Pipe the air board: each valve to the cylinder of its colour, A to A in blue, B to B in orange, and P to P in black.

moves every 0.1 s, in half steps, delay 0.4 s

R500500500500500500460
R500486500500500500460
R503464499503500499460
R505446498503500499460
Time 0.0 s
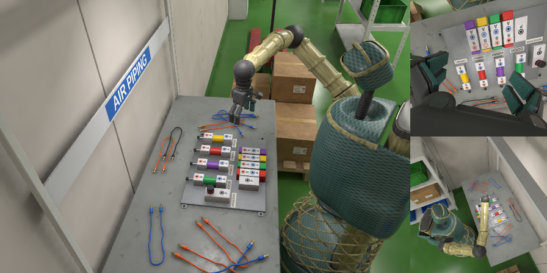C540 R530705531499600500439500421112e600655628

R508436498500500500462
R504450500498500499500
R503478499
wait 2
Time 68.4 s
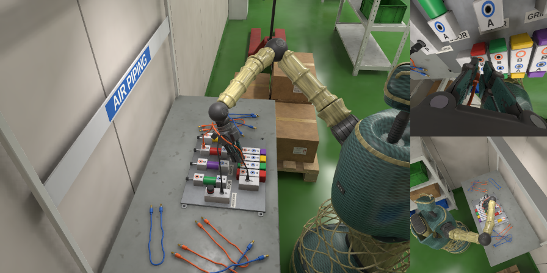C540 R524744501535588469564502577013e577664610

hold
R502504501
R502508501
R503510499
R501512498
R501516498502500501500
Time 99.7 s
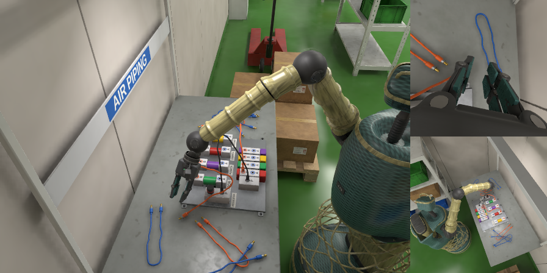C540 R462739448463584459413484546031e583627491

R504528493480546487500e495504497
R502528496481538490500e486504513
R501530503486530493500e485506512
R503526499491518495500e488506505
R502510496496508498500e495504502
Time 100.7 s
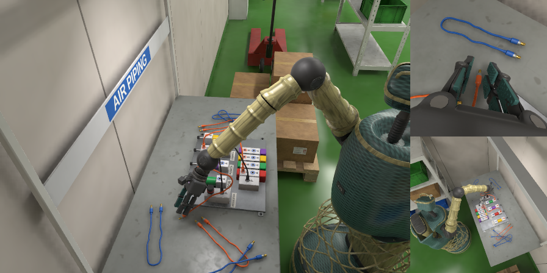C540 R464754444451580464470524593031e581631487

R500504509484508505500
R501504507485508503500
R503504504486506501500
R504500502487506502500
R502500505487506502500
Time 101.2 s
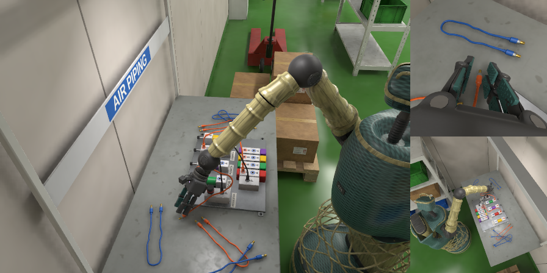C540 R464754445449577462473528592031e578630495

R501500507487506502500
R500500504487506502500e459556607
R501506503490504502500
R503518499
R501526498
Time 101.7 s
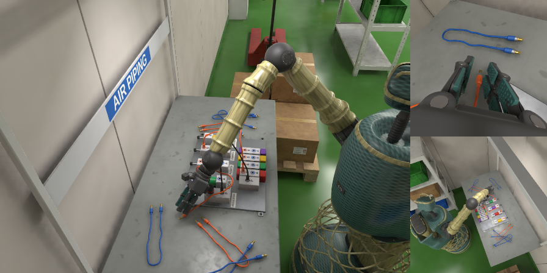C540 R464755447444571456479539590031e563637534

R501524498
R501516498
R503508499500500500470
R501504498
hold
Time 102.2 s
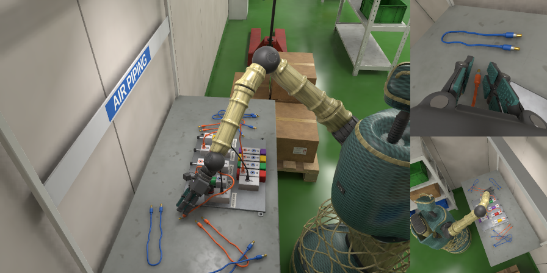C540 R464759447442567454481544588031e554650553

R500500500
hold
R500486500498494504500
R500464500497484510500
R499446502494474515500
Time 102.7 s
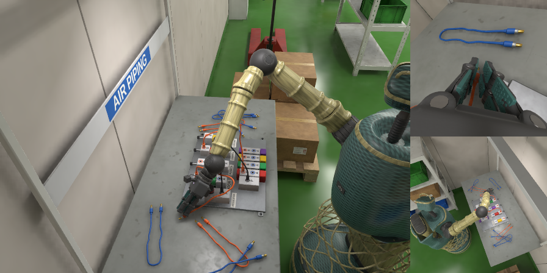C540 R465761447442567454481544588013e553652553

R500438504491466520500
R499432506491456525500
R497428510491450529500
R497424514491446529500
R498422517494444528500
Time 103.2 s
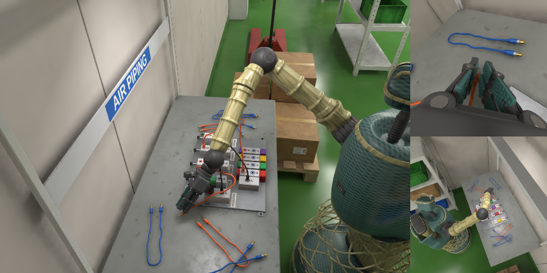C540 R464754447443562446468544584013e555652560

R496420520496446529500
R497420523498446529500e507508524
R497418528503444529500
R499418531506444528500
R503414533509446530500
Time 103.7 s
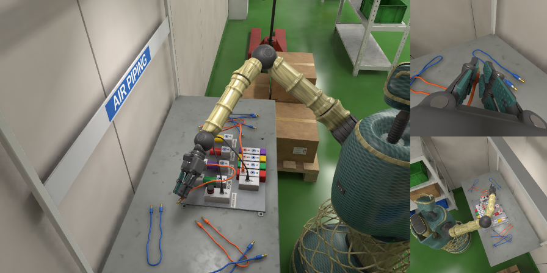C540 R464732451464544418421532552013e559658580

R506412535512448529500
R516412538516450529500
R524412540521452529500
R542410540523454528500
R564414538526458527500e540450492
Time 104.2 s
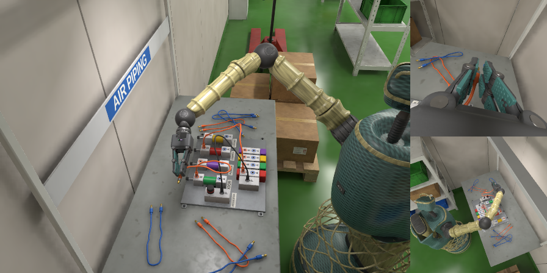C540 R464712459494543410401508510013e561656580

R585426536524466527500
R606442531523472521500
R618460524518478517500
R624476518518484514500e588454540
R626492519517486511500
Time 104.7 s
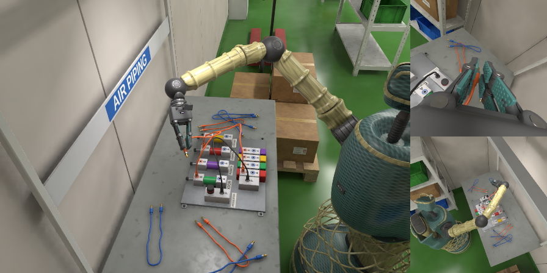C540 R473688471517561423407484466013e567646576

R626502519515488510500
R625516521516488513500e586472543
R621534528521486516500e573492554
R606554538525482520500e542524570
R586572548532480526500e513550577
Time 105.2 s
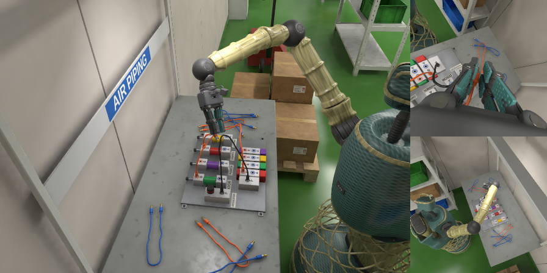C540 R508679478519578440419477445013e595630588

R561586552537480529500e490560570
R541594556541480533500e473562556
R522598552543480534500e460564545
R510604549542482536500e453560529
R501608541540484535500e467530507
